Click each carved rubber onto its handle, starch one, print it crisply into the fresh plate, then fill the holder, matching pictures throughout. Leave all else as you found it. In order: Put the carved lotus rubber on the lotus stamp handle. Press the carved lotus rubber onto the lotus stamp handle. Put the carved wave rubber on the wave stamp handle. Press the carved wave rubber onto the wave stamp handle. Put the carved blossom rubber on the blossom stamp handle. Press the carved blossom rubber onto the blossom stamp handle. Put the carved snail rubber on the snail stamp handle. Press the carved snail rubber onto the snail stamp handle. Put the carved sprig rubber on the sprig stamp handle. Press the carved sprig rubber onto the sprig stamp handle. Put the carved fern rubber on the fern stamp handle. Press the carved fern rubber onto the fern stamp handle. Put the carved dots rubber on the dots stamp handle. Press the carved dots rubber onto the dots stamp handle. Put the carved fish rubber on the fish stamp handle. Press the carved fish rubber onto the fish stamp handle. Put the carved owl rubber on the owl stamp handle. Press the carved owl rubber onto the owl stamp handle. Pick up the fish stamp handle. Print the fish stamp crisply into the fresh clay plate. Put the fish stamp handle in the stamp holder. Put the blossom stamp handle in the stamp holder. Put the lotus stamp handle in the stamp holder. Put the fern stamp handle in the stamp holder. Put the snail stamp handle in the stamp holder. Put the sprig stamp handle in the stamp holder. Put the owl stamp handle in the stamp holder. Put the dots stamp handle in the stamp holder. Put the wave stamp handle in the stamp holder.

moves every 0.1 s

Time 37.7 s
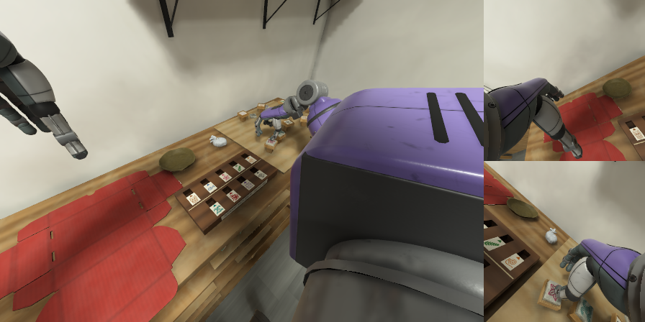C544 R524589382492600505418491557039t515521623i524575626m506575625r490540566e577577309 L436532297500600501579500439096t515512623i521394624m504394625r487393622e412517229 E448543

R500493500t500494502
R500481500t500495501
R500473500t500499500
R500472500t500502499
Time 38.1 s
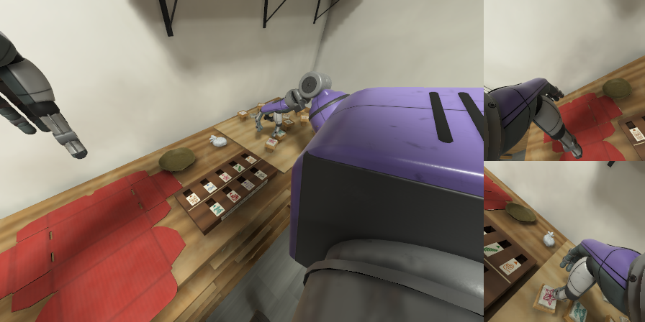C544 R523583381492599505418490557045t515516625i524575626m506575625r490540566e577574311 L436532297500600500579500439096t515512623i521394624m504394625r487393622e412516228 E448543

R500481500
R500490500
Rt500501500
hold
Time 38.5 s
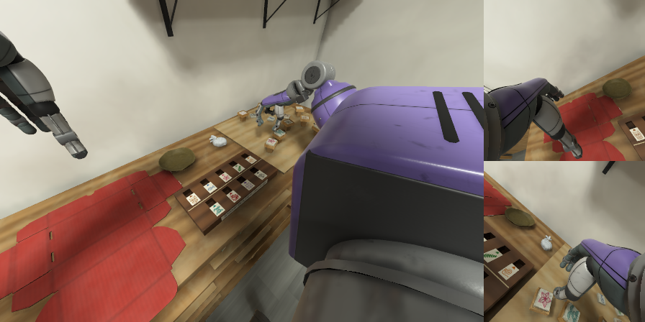C544 R524578381491599506418490557042t515518624i524575626m506575625r490540566e578572312 L436532297500600500579500439096t515512623i521394624m504394625r487393622e413516228 E448543

hold
B500499500
B500495499
B500490498
B499484497
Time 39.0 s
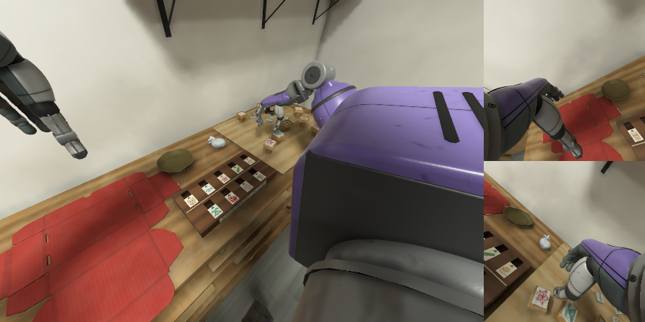C544 R524578381491599506418490557042t515518624i524575626m506575625r490540566e578572313 L436532297500600500579500439096t515512623i521394624m504394625r487393622e413516229 E448543

B499480496
B499475495
B499471494
B498467493
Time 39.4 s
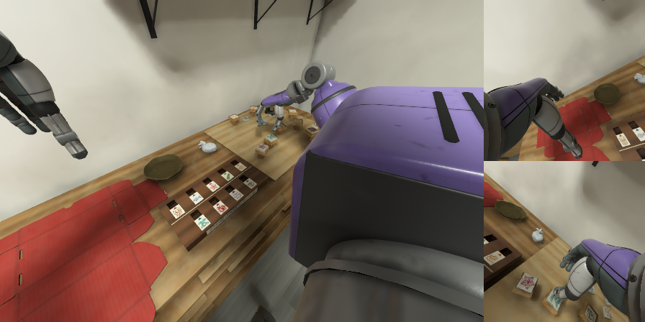C544 R524578381491599506418490557042t515518624i524575626m506575625r490540566e576572311 L436532297500600500579500439096t515512623i521394624m504394625r487393622e412516227 E448543

B498465492
B498463492
B498462492
B498461492
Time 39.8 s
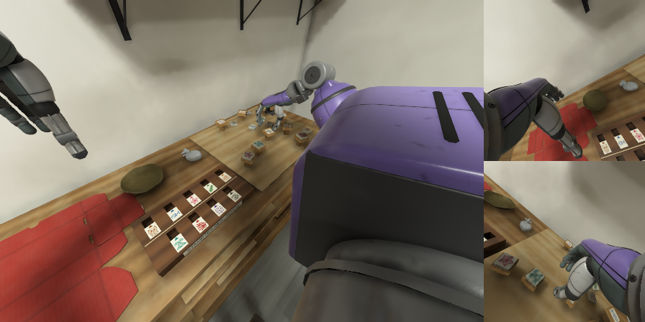C544 R524578381491599506418490557042t515518624i524575626m506575625r490540566e576572311 L436532297500600500579500439096t515512623i521394624m504394625r487393622e411516227 E448543

B499462493
B499463493
B498466493
B498468493
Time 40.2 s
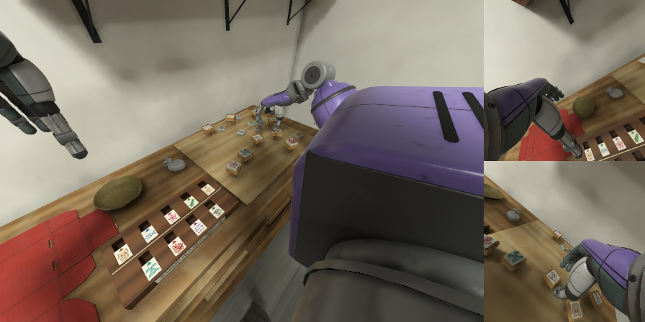C544 R524578381491599505418490557042t515518624i524575626m506575625r490540566e576572311 L436532297500600500579500439096t515512623i521394624m504394625r487393622e411516227 E448543

B499472494
B499475495
B499480496
B499485497
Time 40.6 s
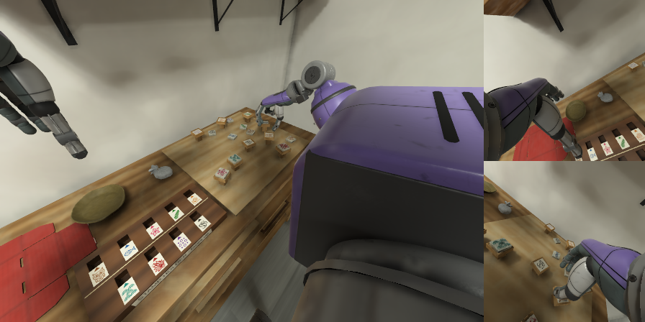C544 R523578381491599506418490557042t515518624i524575626m506575625r490540566e577572311 L436532297500600500579500439096t515512623i521394624m504394625r487393622e412516227 E448543

B500490498
hold
B500497499
B500494498
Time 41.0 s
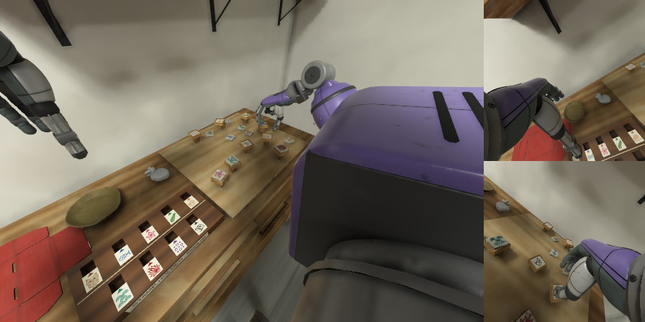C544 R524578381491599506418490557042t515518624i524575626m506575625r490540566e578572312 L436532297500600500579500439096t515512623i521394624m504394625r487393622e413516228 E448543

B500488497
B501482497
B501476496
B501473495
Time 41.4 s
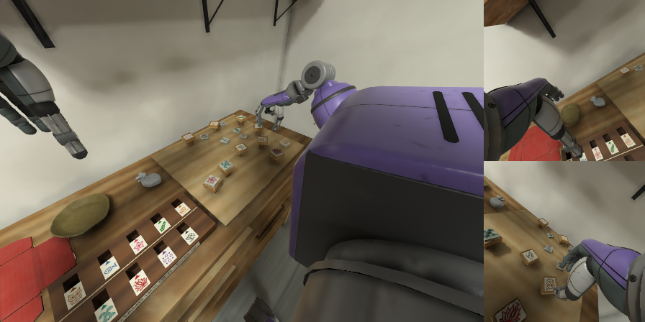C544 R524578381491599506418490557042t515518624i524575626m506575625r490540566e577572311 L436532297500600500579500439096t515512623i521394624m504394625r487393622e412516227 E448543

B501469494
B501466493
B501464492
B501463492
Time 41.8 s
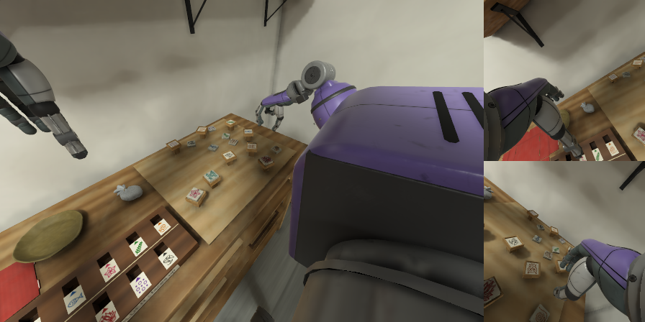C544 R524578381491599506418490557042t515518624i524575626m506575625r490540566e578572312 L436532297500600500579500439096t515512623i521394624m504394625r487393622e413516228 E448543

B501462492
B501461492
B501462493
B501463493
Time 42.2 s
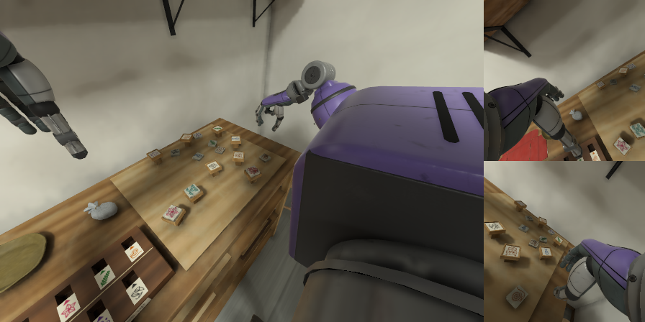C544 R523578381491599506418490557042t515518624i524575626m506575625r490540566e576572311 L436532297500600500579500439096t515512623i521394624m504394625r487393622e411516226 E448543

B501467493
B501470494
B501474495
B501478496
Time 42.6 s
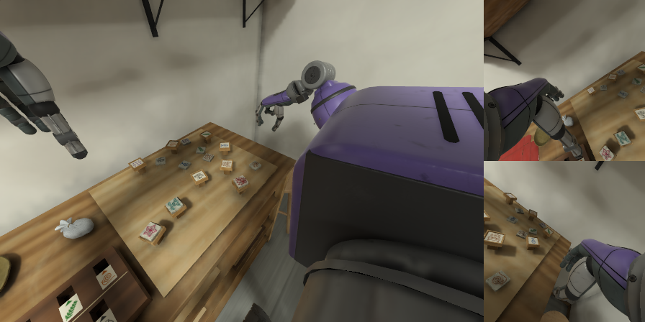C544 R523578381491599505418490557042t515518624i524575626m506575625r490540566e577572311 L436532297500600500579500439096t515512623i521394624m504394625r487393622e412516227 E448543

B501483496
B501487497
B500493498
hold
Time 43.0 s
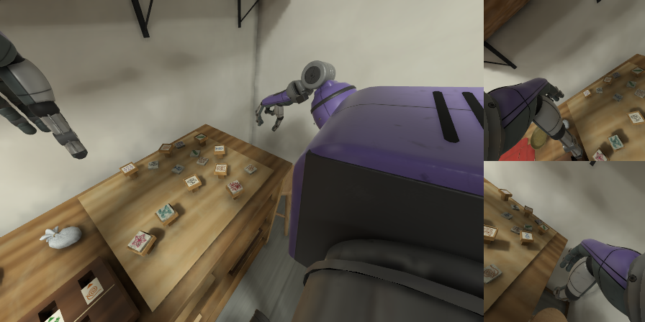C544 R523578381491599505418490557042t515518624i524575626m506575625r490540566e577572312 L436532297500600500579500439096t515512623i521394624m504394625r487393622e412516228 E448543

hold
hold
hold
hold
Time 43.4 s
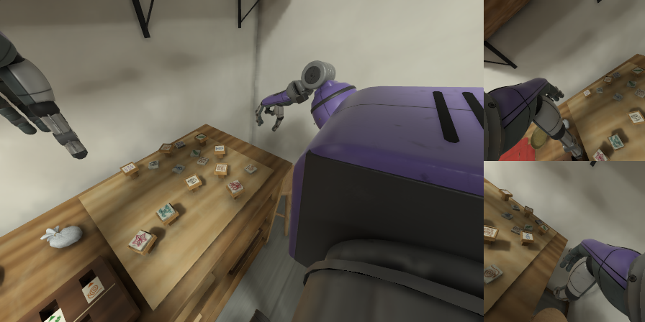C544 R524578381491599506418490557042t515518624i524575626m506575625r490540566e578572312 L436532297500600500579500439096t515512623i521394624m504394625r487393622e413516228 E448543

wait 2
E507501
E529506
E562512
E594518
